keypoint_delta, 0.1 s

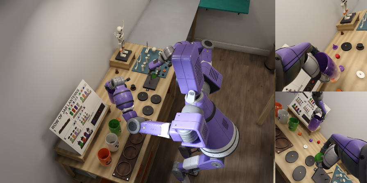R 47 1248 1187, 0 100 0, -100 0 2, 18, tips 15 24 124, 15 69 125, 6 45 63, -10 43 56. L -240 1288 1081, 0 100 0, 64 0 -76, 74, tips 16 -4 125, 21 -93 126, 3 -93 125, -12 -89 122. Base. Camera 1552, -4 77 64, 100 6 0

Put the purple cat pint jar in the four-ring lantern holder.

R500500499485500501515500501t501513497i502487497m500500501r500500500 L533512463465500497537500503t500469497i500519500m500513499r500501500 B500500500
